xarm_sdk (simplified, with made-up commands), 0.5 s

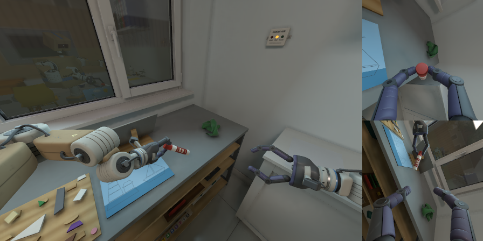R 455 -155 208, 33 92 -19, 50 0 87, 48, tips 0 -33 146, 0 31 147. L 473 174 177, 86 -25 -44, 31 -44 85, 20, tips 0 17 146, 0 -20 146. Base. Head 14 31. Camera 117 21 544, 83 21 -52, 25 -97 0
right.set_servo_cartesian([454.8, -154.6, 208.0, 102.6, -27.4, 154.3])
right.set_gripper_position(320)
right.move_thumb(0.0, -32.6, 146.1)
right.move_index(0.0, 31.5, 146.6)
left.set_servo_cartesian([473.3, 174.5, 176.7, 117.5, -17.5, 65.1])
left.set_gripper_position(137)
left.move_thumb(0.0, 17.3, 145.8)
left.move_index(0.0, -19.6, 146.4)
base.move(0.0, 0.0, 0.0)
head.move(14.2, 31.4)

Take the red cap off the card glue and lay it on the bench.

right.set_servo_cartesian([479.9, -118.8, 192.8, 102.7, -27.4, 154.2])
right.set_gripper_position(322)
right.move_thumb(0.0, -33.0, 145.9)
right.move_index(0.0, 32.0, 146.3)
left.set_servo_cartesian([484.5, 80.4, 176.3, 110.9, -5.7, 65.1])
left.set_gripper_position(38)
left.move_thumb(0.0, 4.3, 140.7)
left.move_index(0.0, 1.0, 138.6)
base.move(0.1, -0.1, 0.0)
